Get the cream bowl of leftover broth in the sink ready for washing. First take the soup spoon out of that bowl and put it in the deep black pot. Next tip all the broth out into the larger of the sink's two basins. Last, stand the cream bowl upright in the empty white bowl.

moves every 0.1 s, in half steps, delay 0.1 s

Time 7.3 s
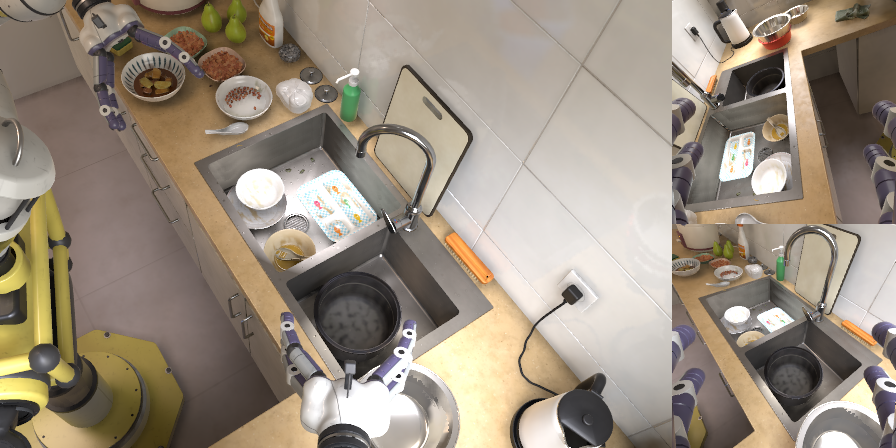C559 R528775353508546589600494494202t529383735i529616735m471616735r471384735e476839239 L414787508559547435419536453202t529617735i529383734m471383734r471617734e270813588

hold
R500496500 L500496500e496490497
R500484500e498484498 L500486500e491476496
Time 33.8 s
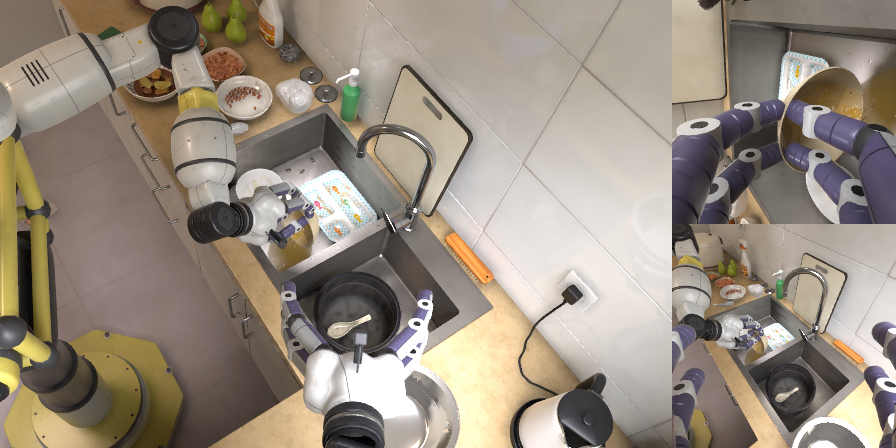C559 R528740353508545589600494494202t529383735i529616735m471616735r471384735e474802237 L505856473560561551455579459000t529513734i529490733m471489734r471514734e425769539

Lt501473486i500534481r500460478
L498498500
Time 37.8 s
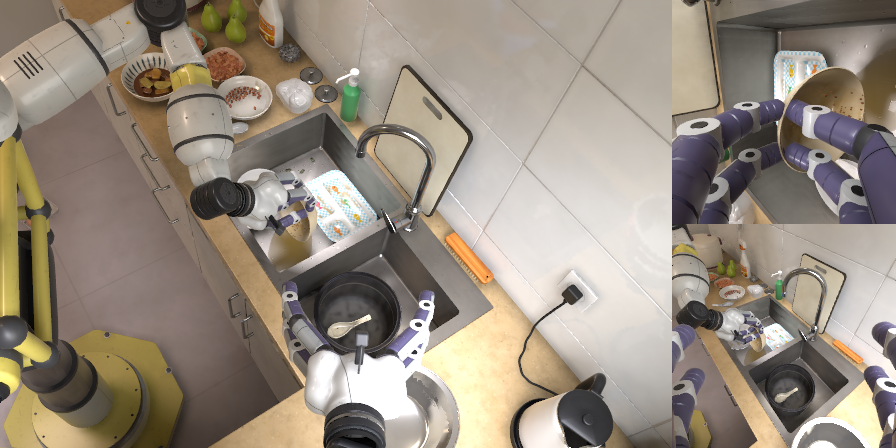C559 R528740353508545589600494494202t529383735i529616735m471616735r471384735e474802237 L505858482559570540440571464000t529513734i529490734m471489734r471514734e417761548

L488500583473526552500e395460587
L490502580472518558500e431472552
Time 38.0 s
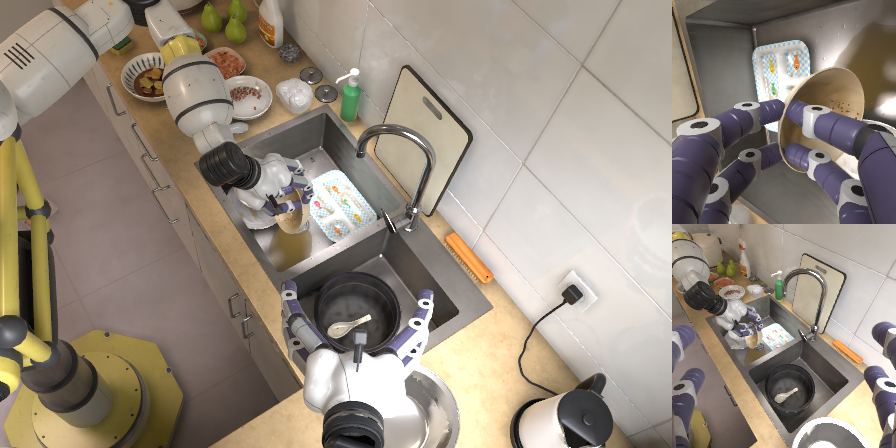C559 R528741353509545589600494493202t529383735i529616735m471616735r471384735e474802237 L502859493546585525422552466000t529513734i529490733m471489734r471514734e400754565

L490506573474512562500
L489514565475506562500
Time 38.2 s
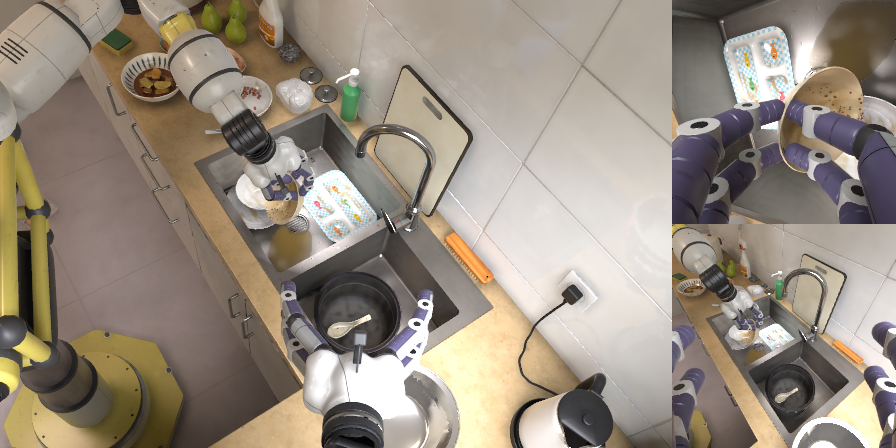C559 R528740353509545589600494494202t529383735i529616735m471616735r471384735e474802237 L500861500526595515410530467000t529513734i529490733m471489734r471514734e396753567

L490520563477504563500
L486526558479504563500
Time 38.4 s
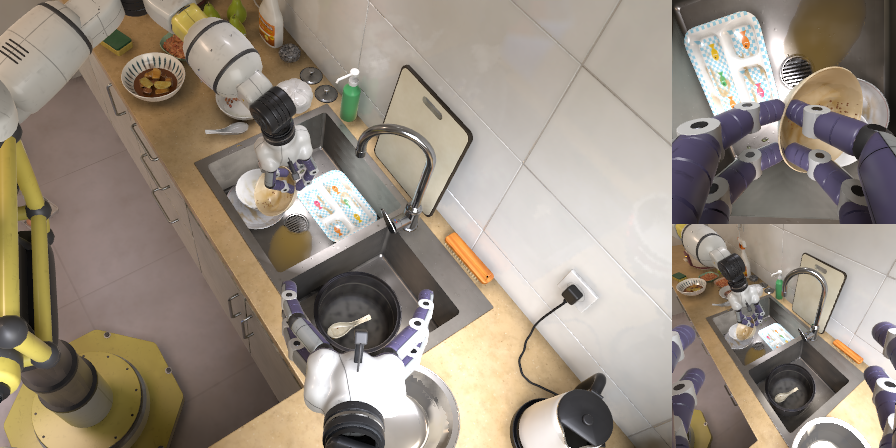C559 R528741353508545589600494494202t529383735i529616735m471616735r471384735e474802237 L498862505510599508406512467000t529513734i529490733m471489734r471514734e396754567

L488532553480504559500
L486540548483504556500
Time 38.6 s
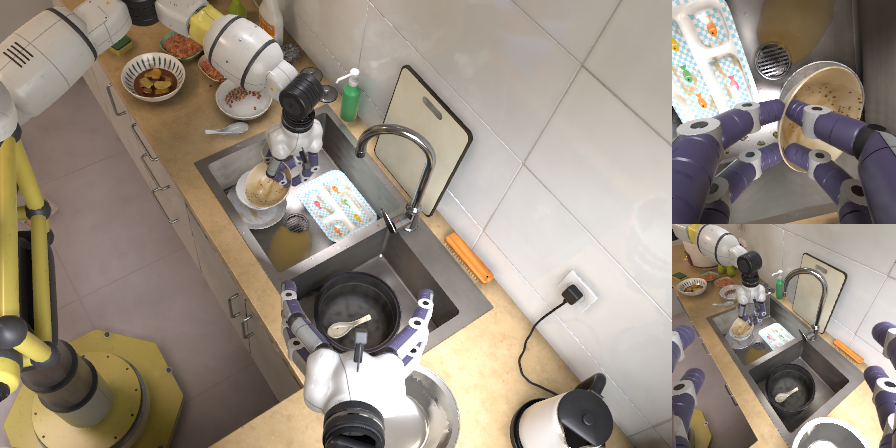C559 R528740353508546589600494494202t529383735i529616735m471616735r471384735e474802237 L496865511487599499406487469000t529513734i529490733m471489734r471514734e401759564

L490546543484508548500
L497550536487510536500
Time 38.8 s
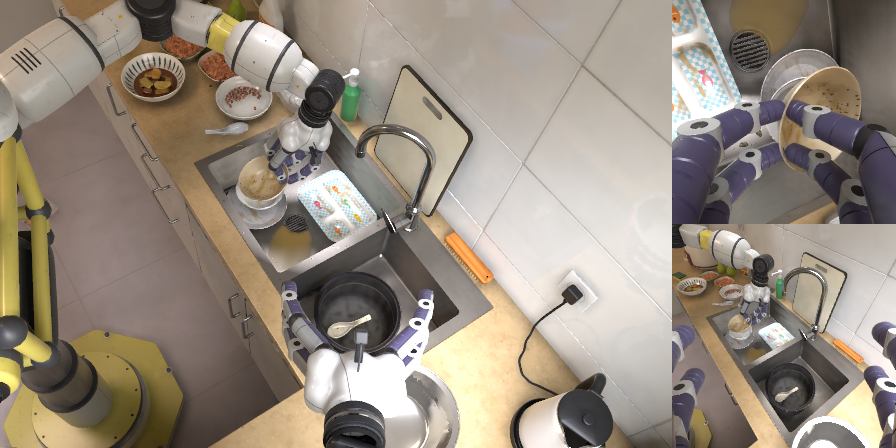C559 R528741353508546589600494494202t529383735i529616735m471616735r471384735e474802237 L494869515468594492410467473000t529513734i529490733m471489734r471514734e409766559

L501544525491510525500
hold
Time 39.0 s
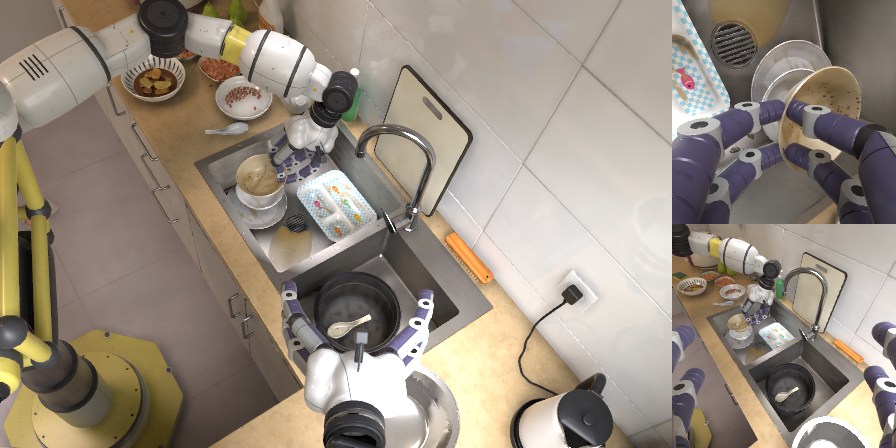C559 R528741353508546589600494494202t529383735i529616735m471616735r471384735e474802237 L493874519456589487414454479000t529513734i529490733m471489734r471514734e415773552

L500504500
hold
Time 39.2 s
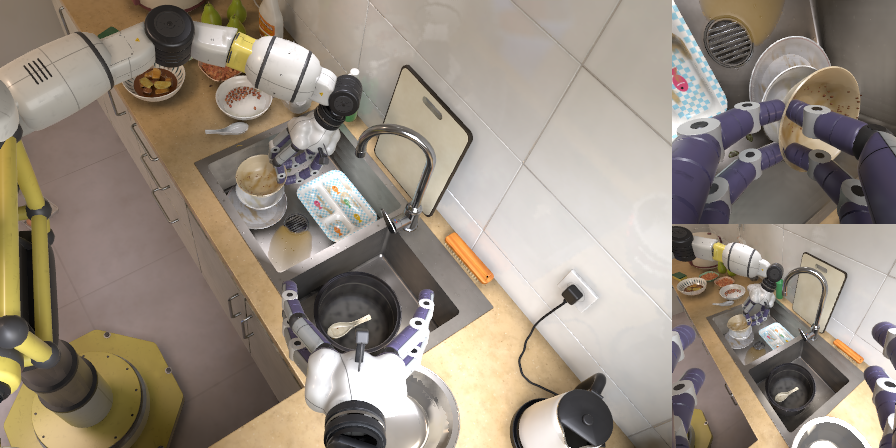C559 R528740353508545589600494494202t529383735i529616735m471616735r471384735e474802237 L493876520453588487415452480000t529513734i529490733m471489734r471514734e418777548

hold
L498526500e507508495
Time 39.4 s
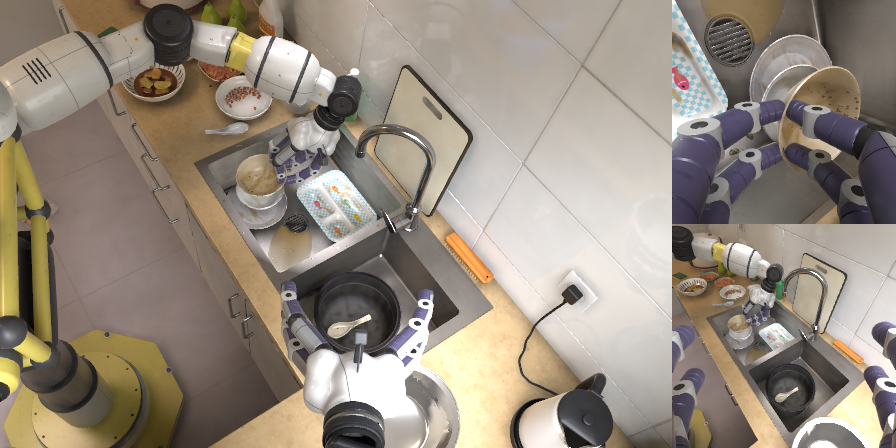C559 R528740353508545589600494494202t529383735i529616735m471616735r471384735e474802237 L493876520454588489414452480000t529513734i529490733m471489734r471514734e418776548

L496548497e510520492
L496552497e510526492
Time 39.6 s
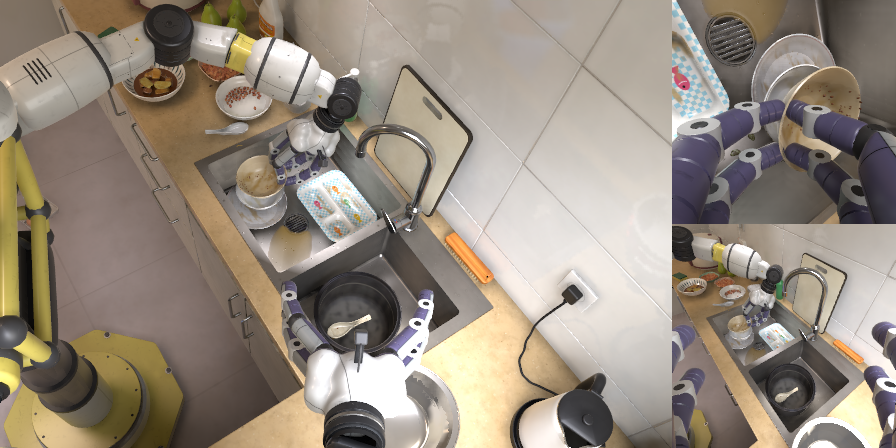C559 R528740353508545589600494494202t529383735i529616735m471616735r471384735e474802237 L493881519454588489414452480000t529513734i529490733m471489734r471514734e419778548

L500538500e505522495
L500526500e505516497
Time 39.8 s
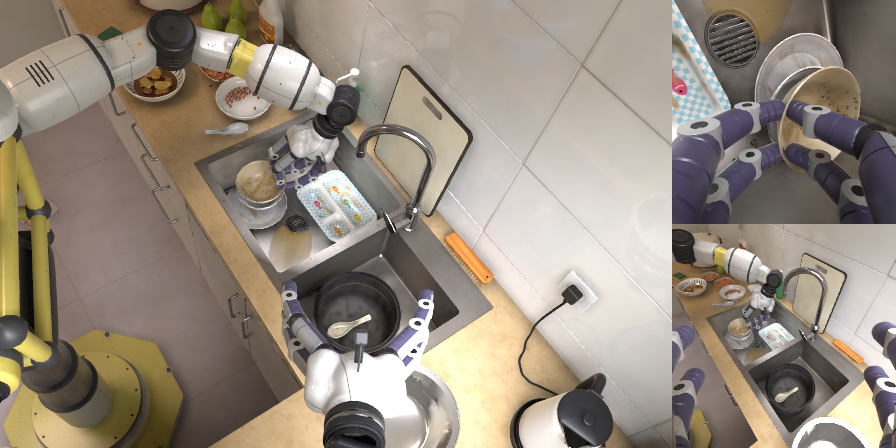C559 R528741353508545589600494494202t529383735i529616735m471616735r471384735e474802237 L493884519453588489415452480000t529513734i529490733m471489734r471514734e419779547

L500520500e505510497
L498514502e500504500
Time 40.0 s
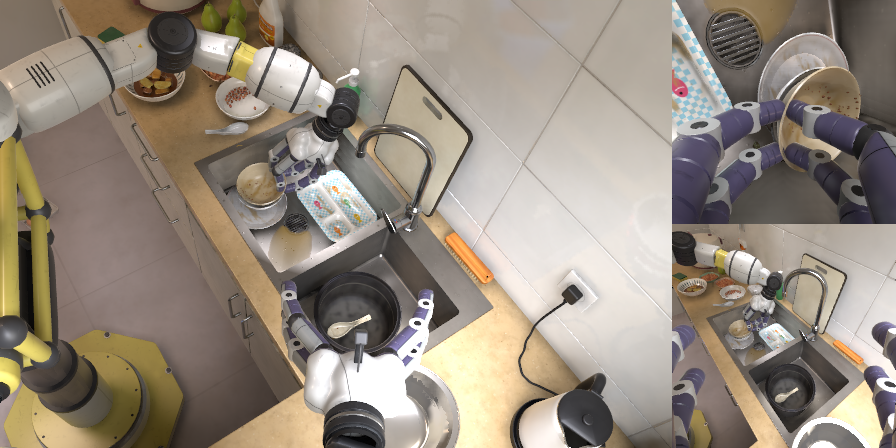C559 R528740353508545589600494494202t529383735i529616735m471616735r471384735e474802237 L493887519454588489414452480000t529513734i529490733m471489734r471514734e420781547

hold
hold
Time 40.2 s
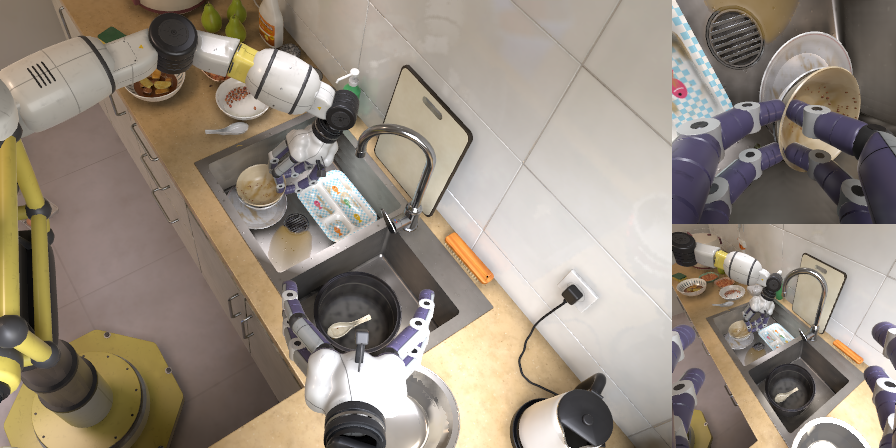C559 R529740353508545589600494494202t529383735i529616735m471616735r471384735e474802237 L493888519454588489414452480000t529513734i529490733m471489734r471514734e420782547

hold
hold
